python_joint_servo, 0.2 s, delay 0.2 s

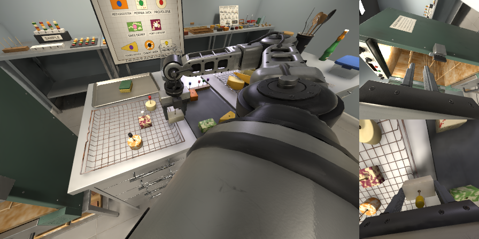R joints 75 86 -85 126 -97 83 75, 323 -350 67, 0 -1 -100, -56 -83 0, 69. L joints 7 63 -57 142 124 69 4, 398 215 141, 100 0 0, 0 0 -100, 22. Torso joints 471. Base. Head -54 48. Camera 87 -64 442, 40 -54 -74, -80 -59 0
right.servo_j([1.311, 1.495, -1.486, 2.191, -1.695, 1.443, 1.302])
right.gripper.move(0.069)
left.servo_j([0.118, 1.099, -0.991, 2.471, 2.168, 1.210, 0.074])
left.gripper.move(0.022)
torso.move(0.471)
base.move(0.000, 0.000, 0.000)
head.move(-0.934, 0.833)

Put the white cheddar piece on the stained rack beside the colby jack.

right.servo_j([1.365, 1.208, -1.605, 2.256, -1.774, 1.445, 1.647])
right.gripper.move(0.067)
left.servo_j([0.117, 1.099, -0.993, 2.470, 2.165, 1.209, 0.076])
